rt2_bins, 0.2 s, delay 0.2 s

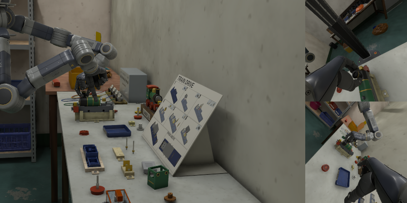R 471 -217 201, 30 14 -94, 21 96 21, 72, tips 15 -12 123, 15 106 124, 6 43 74, -10 40 67, -21 39 60. L 452 98 130, 0 -1 -100, 99 16 0, 13, tips 18 -33 124, 24 -62 126, 6 -59 124, -10 -41 59, -21 -41 53. Base. Camera 269 -1730 517, 27 94 -22, 96 -27 5

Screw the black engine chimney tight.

0 128 128 128 128 128 128 65 128 128 128 128 128 128 128 128 128 128 128 128 128 128 128 128 128 128 127 128 127 255 128 128 128 128 128 128 128 128 128 128 128 128 128 128 128 128 128 128
